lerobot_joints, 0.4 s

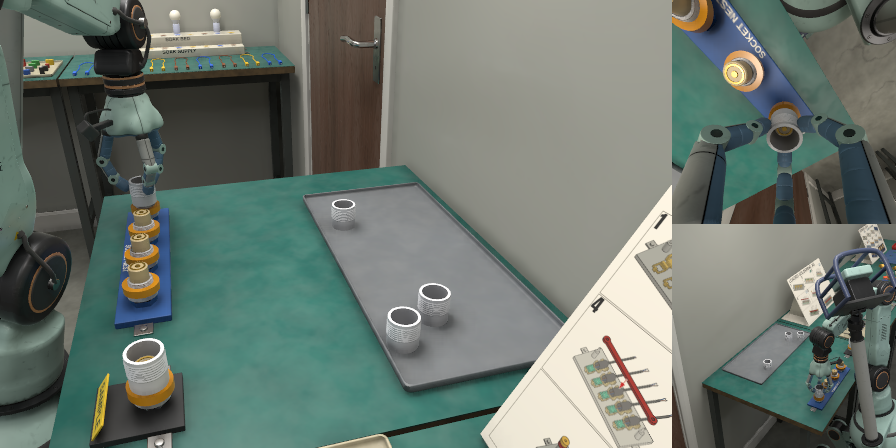R joints -67 -23 129 -14 69 -41, 148 212 81, 0 -1 -100, -38 92 -1, 34, tips 0 -25 145, 23 12 145, -20 13 145. Torso joints 23. Base. Camera 237 -691 444, 23 86 -46, 97 -26 0
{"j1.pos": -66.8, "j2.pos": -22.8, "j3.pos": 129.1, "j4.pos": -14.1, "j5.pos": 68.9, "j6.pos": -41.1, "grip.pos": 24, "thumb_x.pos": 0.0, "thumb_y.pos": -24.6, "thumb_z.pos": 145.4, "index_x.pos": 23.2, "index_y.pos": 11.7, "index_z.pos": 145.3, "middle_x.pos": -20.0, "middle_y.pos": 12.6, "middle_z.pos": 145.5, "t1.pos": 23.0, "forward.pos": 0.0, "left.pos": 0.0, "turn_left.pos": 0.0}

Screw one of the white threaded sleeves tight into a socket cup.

{"j1.pos": -66.1, "j2.pos": -22.5, "j3.pos": 129.2, "j4.pos": -13.5, "j5.pos": 68.7, "j6.pos": 9.0, "grip.pos": 13, "thumb_x.pos": 0.0, "thumb_y.pos": -13.6, "thumb_z.pos": 141.0, "index_x.pos": 9.3, "index_y.pos": 4.7, "index_z.pos": 140.3, "middle_x.pos": -10.0, "middle_y.pos": 3.7, "middle_z.pos": 140.5, "t1.pos": 23.0, "forward.pos": -0.1, "left.pos": 0.1, "turn_left.pos": 0.0}
